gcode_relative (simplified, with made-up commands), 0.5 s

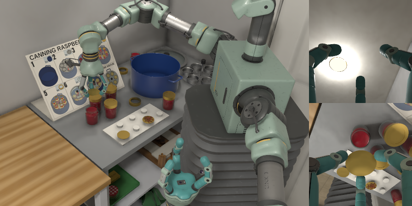R 565 -211 170, -1 0 -100, -69 -72 0, 51, tips 0 -32 147, 29 17 147, -29 17 147. L 301 391 394, 0 0 100, 12 -99 0, 71, tips 0 44 146, 38 -22 146, -38 -22 146. Base. Camera 441 919 926, -9 -81 -58, -100 8 6

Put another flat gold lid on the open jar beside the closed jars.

T1 G91 G1 X6.6 Y-3.0 Z-3.2 A-0.2 B0.0 C0.6 S47.0
T2 G91 G1 X0.0 Y0.0 Z0.0 A0.0 B0.0 C0.0 S71.1
